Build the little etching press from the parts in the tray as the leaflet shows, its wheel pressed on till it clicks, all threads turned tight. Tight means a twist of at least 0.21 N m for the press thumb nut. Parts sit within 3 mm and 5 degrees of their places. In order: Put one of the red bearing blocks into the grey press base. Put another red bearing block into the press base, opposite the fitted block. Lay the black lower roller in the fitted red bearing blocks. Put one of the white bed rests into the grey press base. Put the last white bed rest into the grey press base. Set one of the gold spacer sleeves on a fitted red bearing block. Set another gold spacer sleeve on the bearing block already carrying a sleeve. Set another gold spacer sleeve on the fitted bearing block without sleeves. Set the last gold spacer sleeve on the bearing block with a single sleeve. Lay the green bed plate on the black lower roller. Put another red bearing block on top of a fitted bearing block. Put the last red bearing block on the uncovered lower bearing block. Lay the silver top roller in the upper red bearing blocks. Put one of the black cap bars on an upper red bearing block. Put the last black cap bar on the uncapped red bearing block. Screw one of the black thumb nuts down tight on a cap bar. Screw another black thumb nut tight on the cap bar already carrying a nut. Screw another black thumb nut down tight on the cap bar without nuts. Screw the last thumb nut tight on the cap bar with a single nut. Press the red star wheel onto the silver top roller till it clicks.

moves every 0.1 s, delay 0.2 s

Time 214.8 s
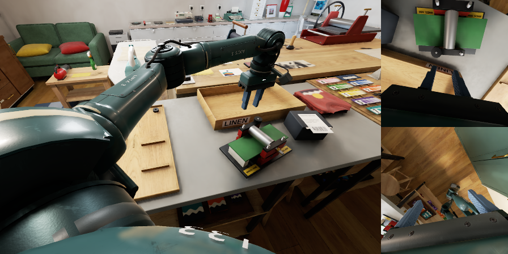C542 R615561223500600500483500401110e611532153 L554585371501600501407501463039e483538345 E541542

L446511523500463501500
L447513523500463500500
L447513523500463500500
L447513523500464501500
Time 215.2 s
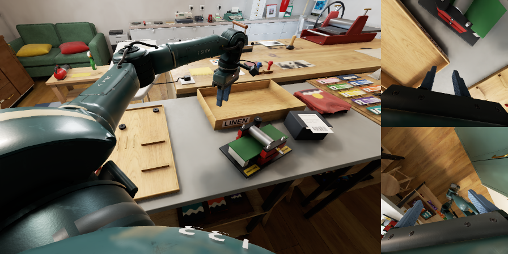C542 R615561223500600500483500401110e611532153 L531588382500600500440500420039e464540348 E541542

L447514523501464501500
L447514523501464501500
L447514523500464501500
L447513523500464500500
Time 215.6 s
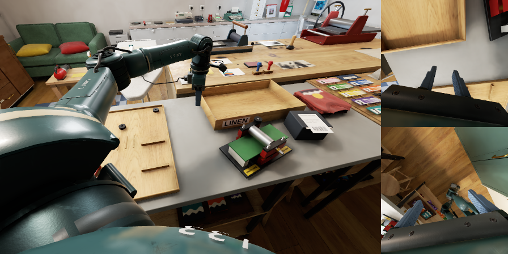C542 R615561223500600500483500401110e611532153 L508594392500600500491500400039e448543347 E541542

L447513523501464500500
L447513523501464501500
L448513522500464501500
L451513521500466500500
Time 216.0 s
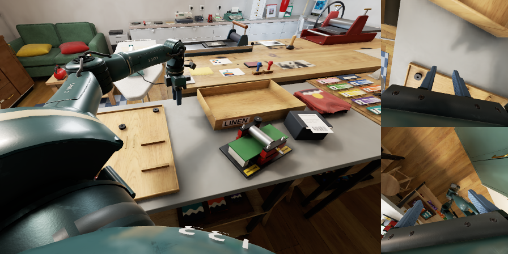C542 R615561223500600500483500401110e611532153 L486600403500600500544500410039e437545344 E541542

L460510517501473501500
L472507511501481501500
L486503506501491500500
L495501502500497500500
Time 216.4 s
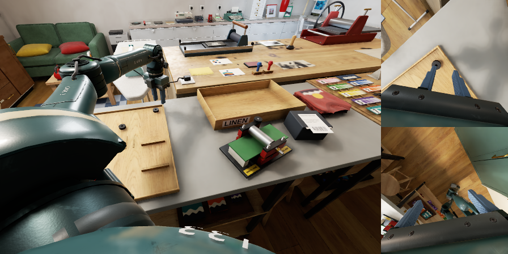C542 R615561223500600500483500401110e611532153 L465605412500600500581500442039e434546343 E541542

hold
hold
L500510499
L498521497501500501500
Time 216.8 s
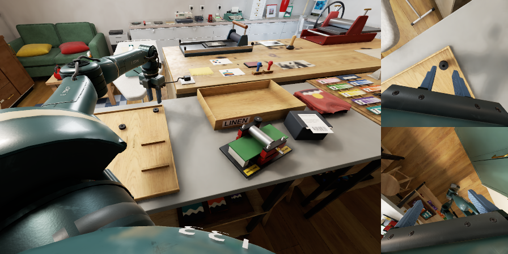C542 R615561223500600500483500401110e611532153 L461606414500600500586500449039e434546343 E541542

L498526497
L498524499
L500519500
L500512500
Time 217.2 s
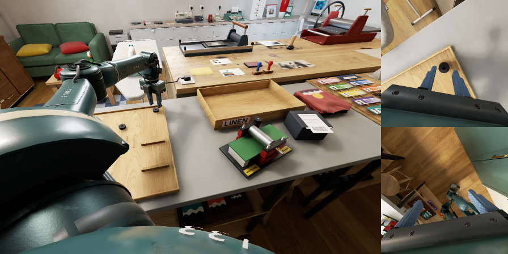C542 R615561223500600500483500401110e611532153 L461614413499600501586501449039e434549343 E541542

L500506500
L500502500
hold
L500500500500500500471
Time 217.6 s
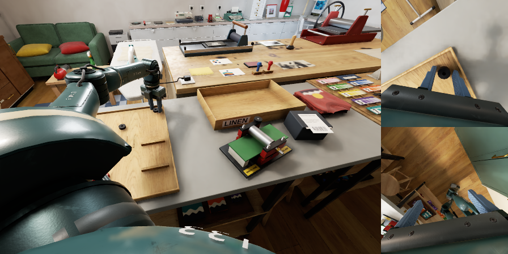C542 R615561223500600500483500401110e611532153 L461619413500600500586501449039e435551343 E541542

hold
hold
hold
hold
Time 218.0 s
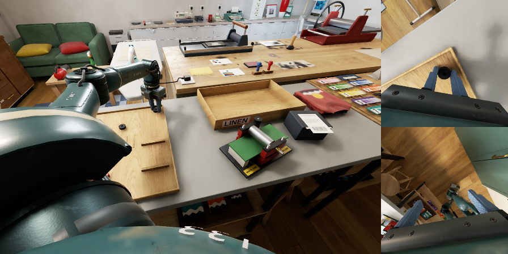C542 R615561223500600500483500401110e611532153 L461620413500600500586501449029e435551343 E541542

hold
L500485500
L501470500
L505459497500498500500
L513457492499495500500e493483498
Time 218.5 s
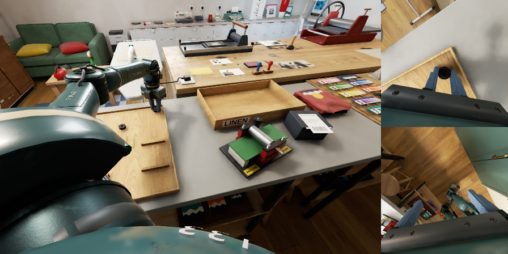C542 R615561223500600500483500401110e611532153 L461617413499600500586501449028e434550343 E541542

L527467484500487500500e494485500
L541481477500479500500
L548490473500475500500
L549493472500475500500
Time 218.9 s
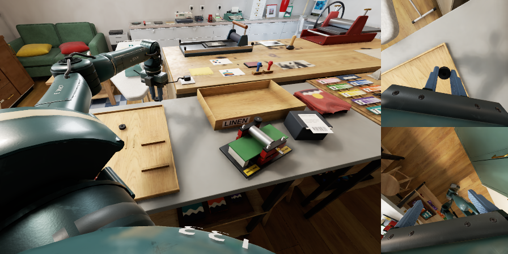C542 R615561223500600500483500401110e611532153 L467601409500600501591501458028e431544342 E541542

L549494471500475500500
L550494472500475500500
L550494472499475500500
L549494471499475500500
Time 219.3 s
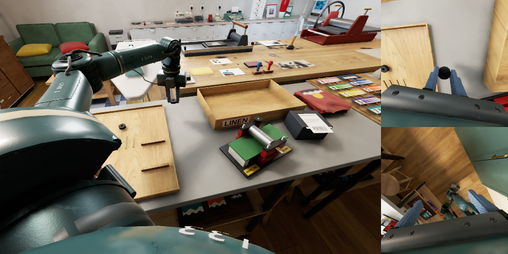C542 R615561223500600500483500401110e611532153 L487597396499600501600501493028e433543343 E541542

L549493471500475500500
L549493472501475500500
L550493472500475500500
L549494471500475499500
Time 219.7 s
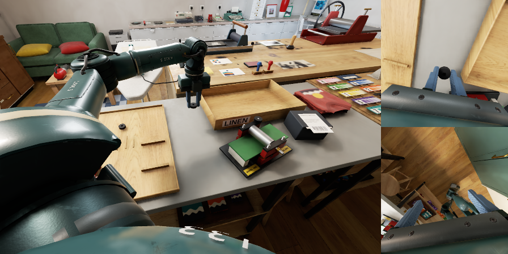C542 R615561223500600500483500401110e611532153 L508594384499600500596501529028e443543346 E541542

L549494471500475499500e534497503
L549494472500474500500e537496501
L549495472500475500500e542496500
L546498473500477500500
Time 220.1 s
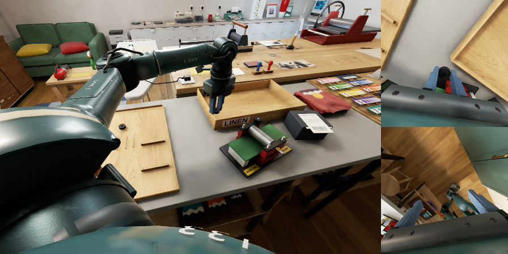C542 R615562223500600500483500401110e611532153 L529592371500600500579500562028e457543348 E541542

L536498478500482500500
L525498485500487500500
L513500492500493500500
hold
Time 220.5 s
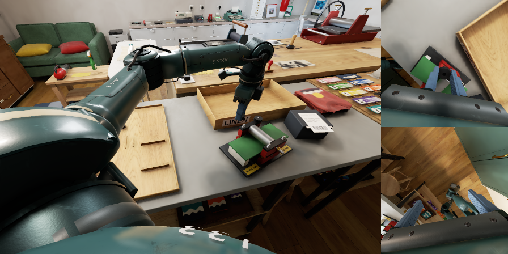C542 R615561223500600500483500401110e611532153 L548589359500600500554500584028e473541347 E541542

hold
hold
hold
L499506500501484499500
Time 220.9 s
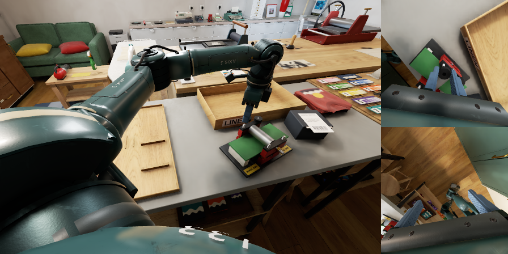C542 R615561223500600500483500401110e611532153 L551589357500600500549500587028e477541346 E541542

L497511499501470497500
L497513499500475498500
L499511500500488499500
L500510500
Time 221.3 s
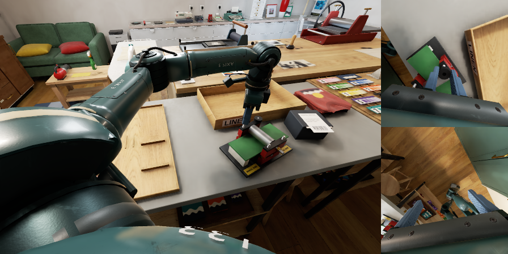C542 R615561223500600500483500401110e611532153 L550592357502600500529499596028e474543347 E541542

L500510500
L500507501
hold
hold
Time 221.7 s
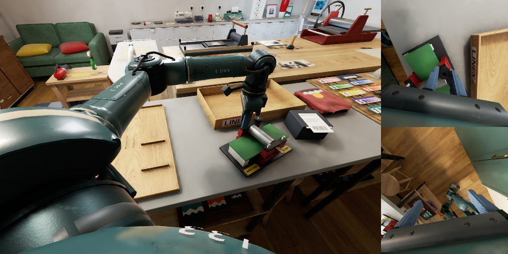C542 R615561223500600500483500401110e611532153 L550596356503600500518499598027e474545347 E541542

hold
L500500501500500500500
hold
hold
hold
L500500500
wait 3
L500500500500504500500
L500501501501523500500
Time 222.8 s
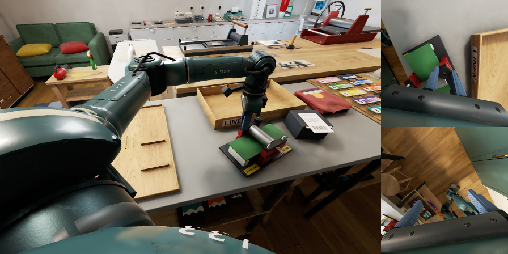C542 R615561223500600500483500401110e611532153 L550596356503600500518499598027e474545347 E541542

L499501501502543500500
L499501501502553500500
L499501501502555500500
L499501501502555500500
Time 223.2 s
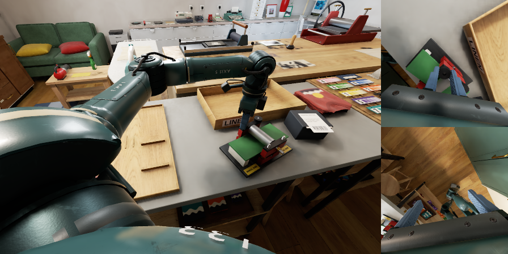C542 R615561223500600500483500401110e611532153 L550596357503600500557499582027e474545347 E541542

L499501501502556499500
L499501501502556499500
L499501501502555499500
L499501501502555499500
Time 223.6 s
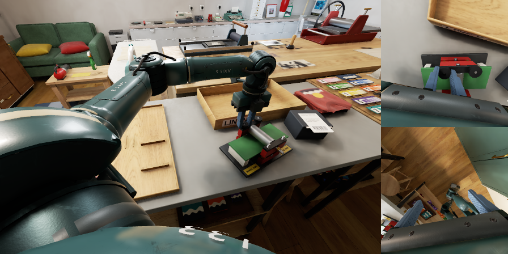C542 R615561223500600500483500401110e611532153 L550596357502600499599498514027e474545347 E541542

L499501501502556499500
L499501501502556499500
L499501501502555499500
L498501501501555499500
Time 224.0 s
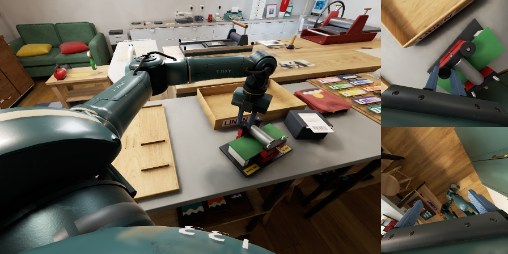C542 R615561223500600500483500401110e611532153 L551596357502600500577498437027e474544347 E541542

L498501501501556499500
L498501501501556499500
L498501501501555499500
L498501502502555500500e497496500
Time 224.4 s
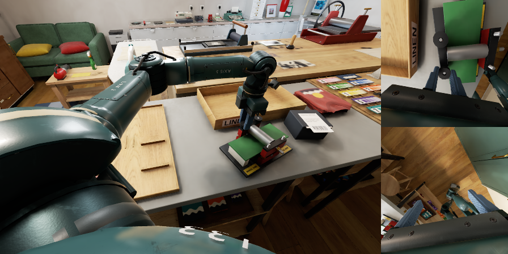C542 R615561223500600500483500401110e611532153 L551596357503600500506500400027e474544347 E541542

Re500500500 L498501502502555500500
L498501502502555500500
L498501502502555499500e498497501
L498501502502556499500
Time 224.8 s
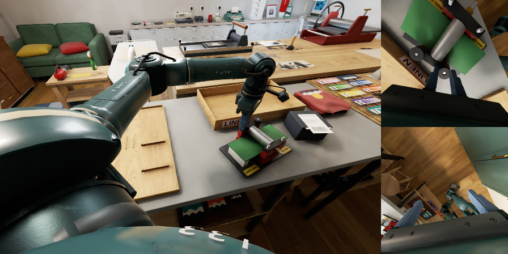C542 R615561223500600500483500401110e611532153 L551597356503600499431501427027e474544347 E541542

L499501502503556499500
L499501502503555499500
L499501502502555499500
L499501502502555499500
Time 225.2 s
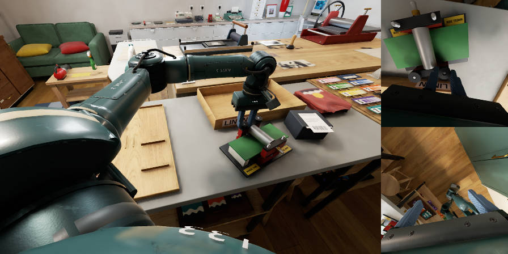C542 R615561223500600500483500401110e611532153 L550596356502600500400502501027e474543347 E541542

L499501502502556499500
L499501502502556499500
L499501502502552499500
L499501502501532499500
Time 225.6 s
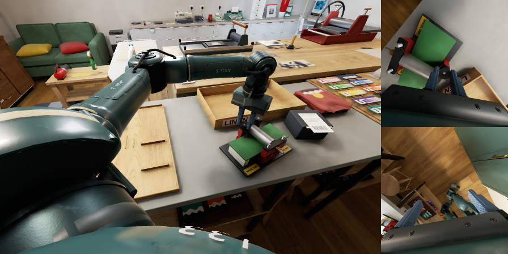C542 R615561223500600500483500401110e611532153 L550596356502600500433501574027e474543347 E541542

L499501502501512499500
hold
hold
L500500500500500500500
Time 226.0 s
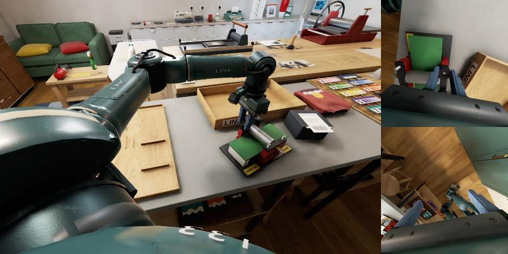C542 R615561223500600500483500401110e611532153 L550596356503600500467501595027e474543347 E541542

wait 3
L500501501500477500510
L499501502500455500500
L499501502499447500500
L500500500499447500500
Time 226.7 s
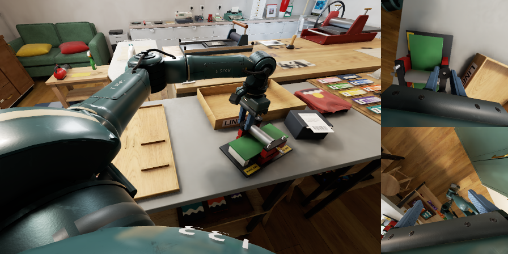C542 R615561223500600500483500401110e611532153 L550596356503600500456501590029e474543347 E541542

L500500500499447500500
L500500500499448500500
L500500500499447500500
L500500500500447500500
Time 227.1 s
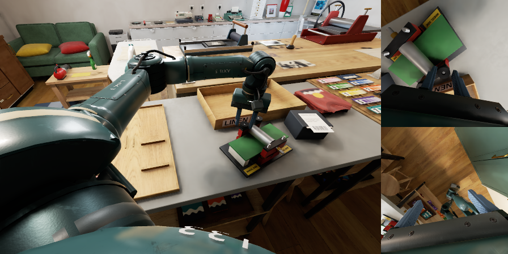C542 R615561223500600500483500401110e611532153 L550597357503600500405502532037e474544347 E541542

L500500500500447500500
L500500499499447500500
L500500500499447500500
L501500500499447500500e501499500
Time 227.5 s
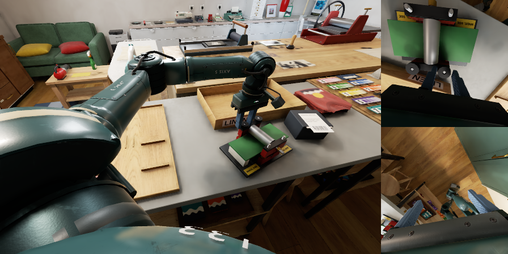C542 R615561223500600500483500401110e611532153 L550597357503600501410503456037e474544347 E541542

L500500500499448500500
L500500500499448500500
L500500500499447500500
L500500500500447500500
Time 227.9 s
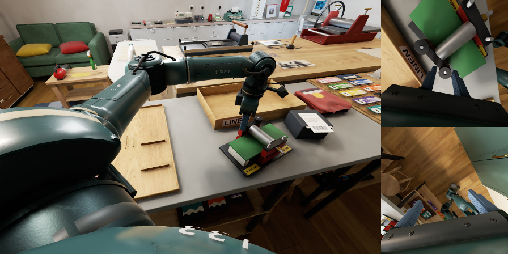C542 R615561223500600500483500401110e611532153 L550597357502600500468501405037e474544347 E541542

L500500500500447500500
L500500500499447500500
L500500500499447500500
L500500500499447500500e499499500
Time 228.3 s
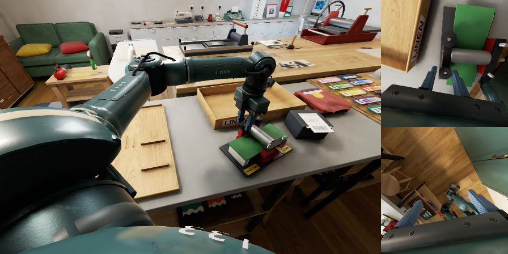C542 R615561223500600500483500401110e611532153 L550596357503600501544500410037e474545347 E541542

L500500500499447500500
L500500500499447500500
L500501500499447500500
L500500500499455500487
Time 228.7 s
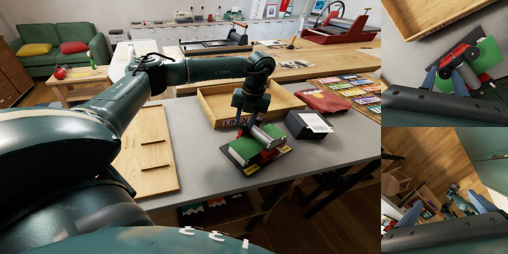C542 R615561223500600500483500401110e611532153 L550597357503600500595497468037e474545347 E541542

L500500500500491500500
L500500500501530500500
L499501500501549501500
L499501500501553501500
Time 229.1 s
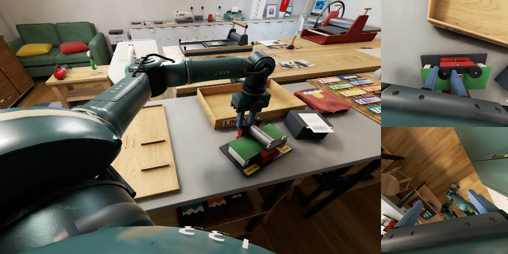C542 R615561223500600500483500401110e611532153 L550597357503600501598497519029e473546347 E541542

L499501500501553500493
L498501500501553500504
L498501500501554500500
L498501500501554501500
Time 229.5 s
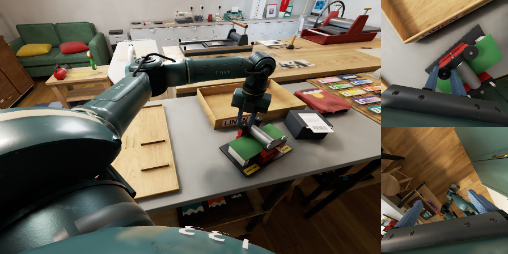C542 R615561223500600500483500401110e611532153 L551597357503600501585497448028e474546347 E541542

L497501500502553501500
L497501501502553501500
L497501501501553501500
L497501501501553501500e498496500
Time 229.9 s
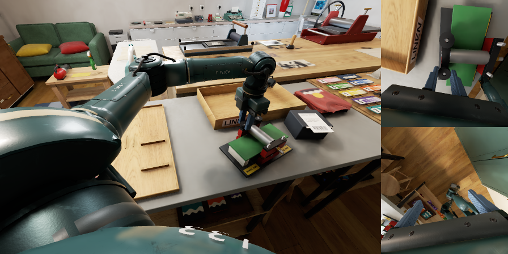C542 R615561223500600500483500401110e611532153 L551597357504600500523500403028e474545347 E541542

L497501502502553500500
L497501502502554500500
L497501502502553500500
L498501502502553500500
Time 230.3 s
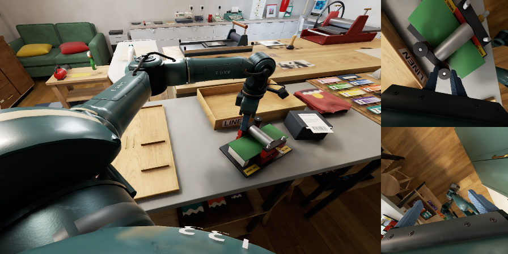C542 R615561224500600500483500401110e611532153 L551597356503600500447502415028e474545347 E541542

L498501503502553500500
L498501503502553500500
L498501503502553500500
L499501503502553500500
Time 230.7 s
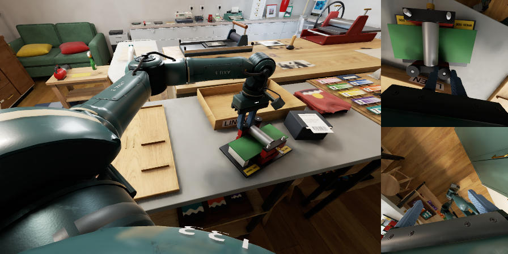C542 R615561223500600500483500401110e611532153 L551597356503600500403503477028e474545347 E541542

L499501503501553500500
L499501503501553500500
L499501503502554500500
L500501503502550500500
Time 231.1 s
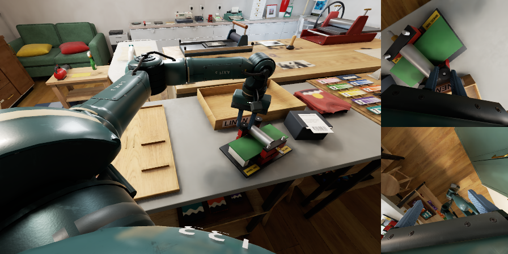C542 R615561224500600500483500401110e611532153 L550597356503600500415503552028e474544347 E541542

L500501502502531500500
L500500502501512500500
hold
hold
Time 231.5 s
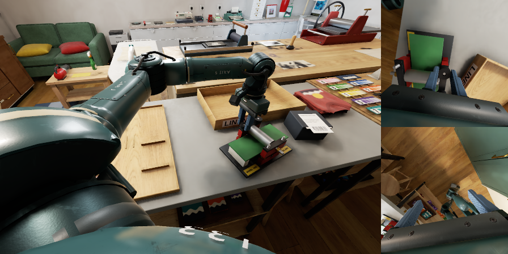C542 R615561223500600500483500401110e611532153 L550597356503600500464501593028e474544347 E541542

L500500502500478500510
L500500502500456500509
L500500502500447500500
L500500500499447500500
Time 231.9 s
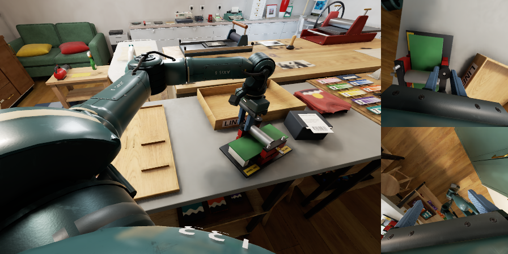C542 R615561223500600500483500401110e611532153 L550597356503600500456501590029e474544347 E541542

L500500499499447500500e499499500
L500500500499447500500
L500500500499447500500
L500500500499447500500
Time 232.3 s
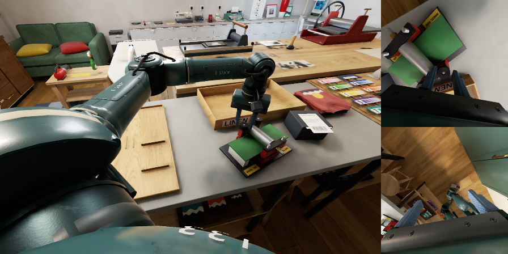C542 R615561223500600500483500401110e611532153 L550597357503600501405502533037e474544347 E541542

L500500500499447500500
L500500500499447500500
L500500500499447500500
L500500500500447500500e499499500
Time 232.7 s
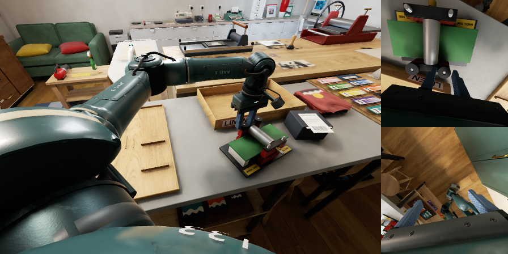C542 R615561223500600500483500401110e611532153 L550597357503600500410502456037e474545347 E541542

L500501500500447500500
L500500500499447500500
L500500500499448500500
L500500500499448500500
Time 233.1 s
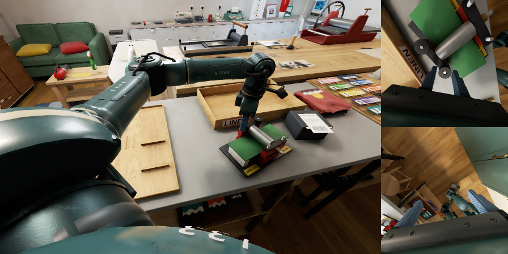C542 R615561223500600500483500401110e611532153 L550597357503600501468502405037e474545347 E541542

L500500500499447500500
L500500500499447500500e499499500
L500500500499447500500
L500500500500447500500
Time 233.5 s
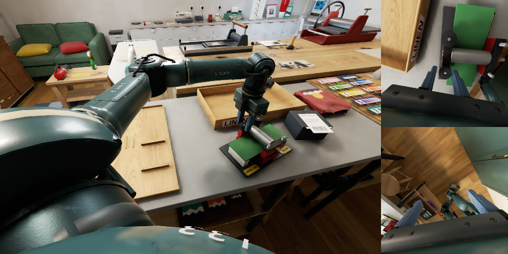C542 R615561223500600500483500401110e611532153 L550597357503600500544499410037e474546347 E541542

L500501500499447500500
L500500500499447500500
L500500500499447500500
L500500500499455500487
